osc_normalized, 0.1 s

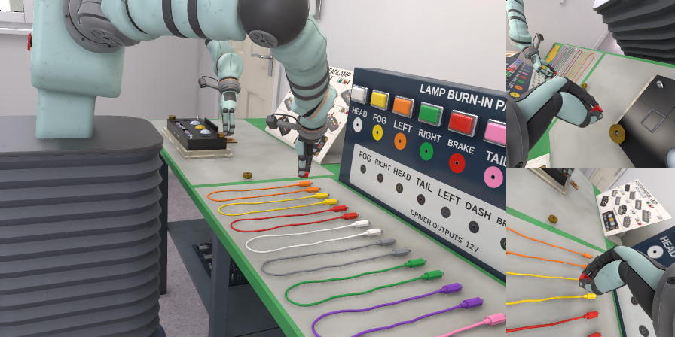R 464 -232 79, 0 0 -100, 57 82 0, 7, tips 13 30 104, 18 48 105, 3 50 105. L 408 122 83, 1 0 -100, 18 98 0, 7, tips 13 -28 104, 17 -48 105, 3 -48 105. Base. Camera -18 -1033 381, 39 87 -31, 92 -39 7

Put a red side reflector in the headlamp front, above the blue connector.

[-0.061, 0.144, 0.013, 0.005, -0.001, 0.126, 1.00, 0.000, 0.000, 0.000, 0.000, 0.000, 0.000, 0.000, 0.000, 0.000, -0.027, 0.057, 0.019, -0.001, -0.004, 0.075, 1.00, 0.000, 0.000, 0.000, 0.000, 0.000, 0.000, 0.000, 0.000, 0.000, 0.000, 0.000, 0.000]
